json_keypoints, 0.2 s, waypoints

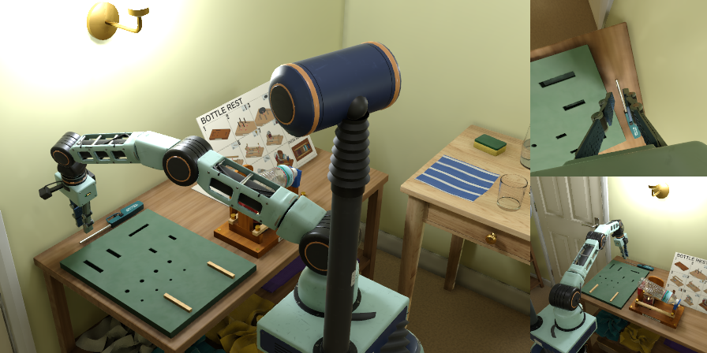R 763 101 860, 20 -15 -97, 98 -2 20, 22. Base. Camera -569 975 1964, 53 -66 -53, -78 -62 0
{"arm": {"points": [739.5, 119.0, 976.2, 742.8, 101.5, 855.7, 783.6, 100.5, 864.2]}, "base": [0.0, 0.0, 0.000]}

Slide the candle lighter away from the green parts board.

{"arm": {"points": [743.4, 123.7, 961.1, 747.7, 106.6, 840.6, 788.4, 105.7, 849.3]}, "base": [-0.1, 0.0, 0.000]}
